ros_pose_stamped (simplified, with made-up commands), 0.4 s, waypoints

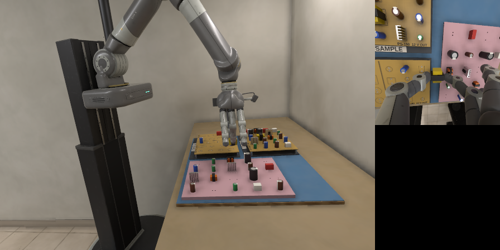R 593 -6 106, 5 -12 -99, 29 -95 12, 28, tips 0 -27 176, 30 106 171, 0 24 178, -30 114 166. Base. Camera 780 -785 381, -42 87 -26, 91 40 -10
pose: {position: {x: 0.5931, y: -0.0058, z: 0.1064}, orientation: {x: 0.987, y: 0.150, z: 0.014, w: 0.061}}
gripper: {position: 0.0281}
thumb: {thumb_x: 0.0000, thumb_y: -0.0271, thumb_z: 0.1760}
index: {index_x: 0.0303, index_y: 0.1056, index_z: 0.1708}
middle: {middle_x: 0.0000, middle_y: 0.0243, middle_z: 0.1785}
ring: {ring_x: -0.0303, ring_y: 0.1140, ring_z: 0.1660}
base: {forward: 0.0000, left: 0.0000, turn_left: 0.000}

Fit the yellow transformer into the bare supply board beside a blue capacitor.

pose: {position: {x: 0.5050, y: 0.0688, z: 0.1061}, orientation: {x: 0.987, y: 0.150, z: 0.010, w: 0.060}}
gripper: {position: 0.0131}
thumb: {thumb_x: 0.0000, thumb_y: -0.0227, thumb_z: 0.1750}
index: {index_x: 0.0303, index_y: 0.1066, index_z: 0.1705}
middle: {middle_x: 0.0000, middle_y: 0.0178, middle_z: 0.1768}
ring: {ring_x: -0.0303, ring_y: 0.1143, ring_z: 0.1663}
